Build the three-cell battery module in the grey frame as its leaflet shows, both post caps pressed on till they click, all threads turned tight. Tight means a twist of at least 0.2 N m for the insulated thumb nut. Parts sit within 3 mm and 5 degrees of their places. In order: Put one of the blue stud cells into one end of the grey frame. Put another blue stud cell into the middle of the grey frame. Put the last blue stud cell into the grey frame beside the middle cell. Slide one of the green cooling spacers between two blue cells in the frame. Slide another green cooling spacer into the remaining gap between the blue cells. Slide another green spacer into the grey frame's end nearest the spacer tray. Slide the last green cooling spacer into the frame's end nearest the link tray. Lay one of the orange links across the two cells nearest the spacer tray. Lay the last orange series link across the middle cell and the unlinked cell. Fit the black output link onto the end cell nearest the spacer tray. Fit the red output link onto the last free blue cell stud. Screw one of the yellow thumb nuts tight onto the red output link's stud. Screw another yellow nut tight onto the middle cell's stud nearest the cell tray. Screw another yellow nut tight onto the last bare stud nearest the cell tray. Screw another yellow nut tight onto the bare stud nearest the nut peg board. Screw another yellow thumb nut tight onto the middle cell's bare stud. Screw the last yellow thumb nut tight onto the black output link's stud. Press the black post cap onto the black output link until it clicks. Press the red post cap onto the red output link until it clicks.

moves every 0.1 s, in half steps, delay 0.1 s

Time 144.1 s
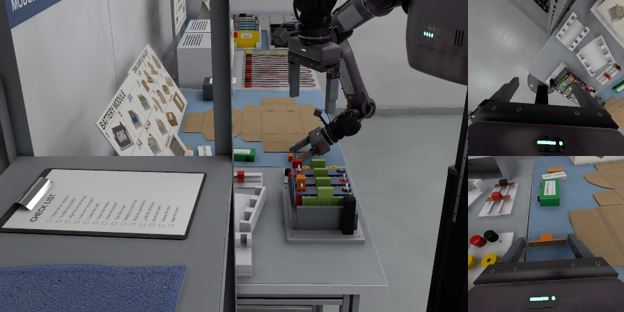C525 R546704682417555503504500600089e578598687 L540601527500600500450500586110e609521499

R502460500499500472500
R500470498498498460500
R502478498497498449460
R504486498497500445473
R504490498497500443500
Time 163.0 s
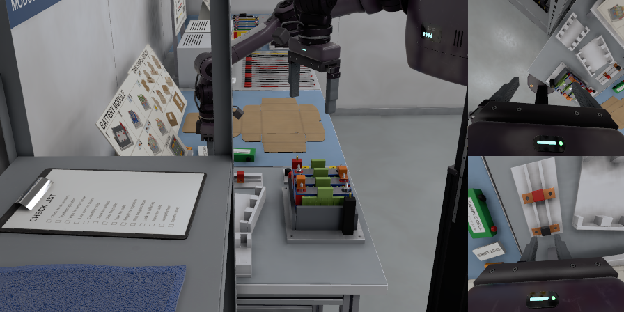C525 R482688646501600499486499401035e545583664 L540601527500600500450500586110e609521498

hold
R502500498502490502500
R502508500502482502500
R504526500502486500500
R504542498500492500500
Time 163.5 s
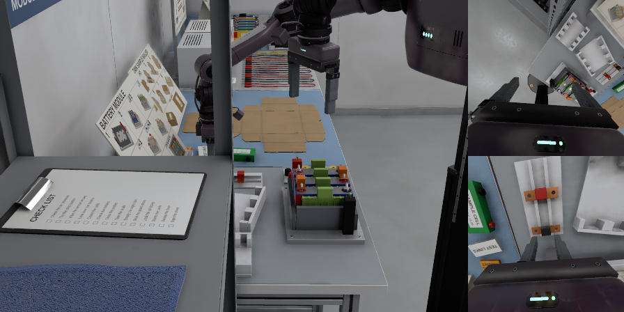C525 R481690646500600500494500400035e545583663 L540601527500600500450500586110e609521498

R504550498
R504550500
R504534500
R504514498
R506502501
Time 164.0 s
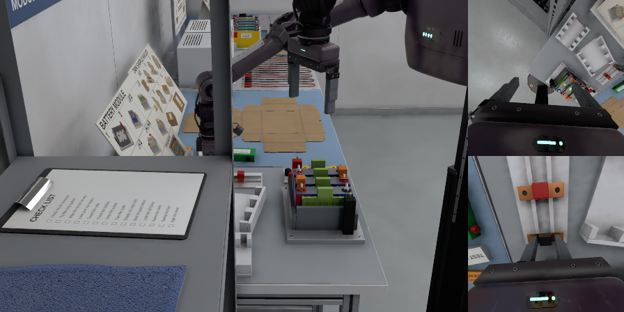C525 R481703646500600500497500400035e543591652 L539601527500600500450500586110e609521498

hold
hold
R506496499500500500479
hold
R506498497
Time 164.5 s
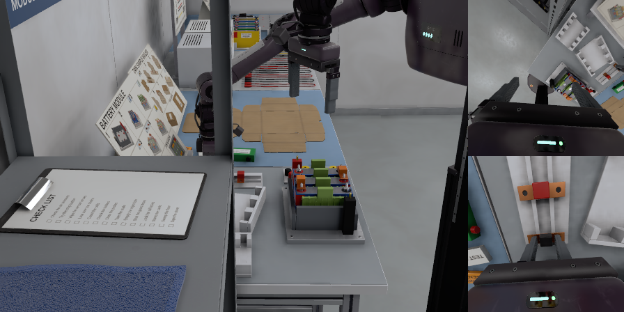C525 R481703646500600500497500400035e543592652 L539601527500600500450500586110e609521499

hold
hold
R506496501
hold
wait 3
R508494499
